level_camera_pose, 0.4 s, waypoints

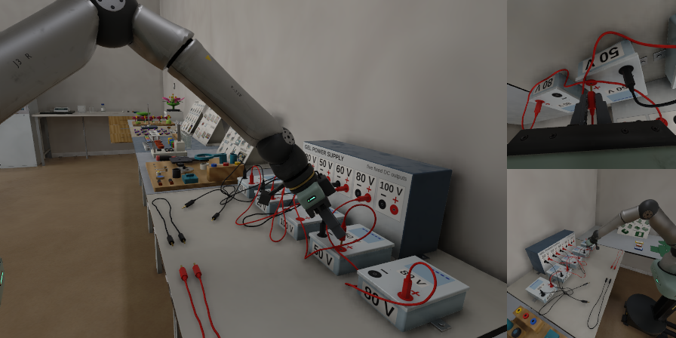R 185 280 589, 62 78 -7, 8 2 100, 13. Base. Camera 375, 1 25 97, 100 -3 0
R546570397562578493508502600013 B500500500

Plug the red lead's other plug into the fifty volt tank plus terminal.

R546573397562578493508502600000
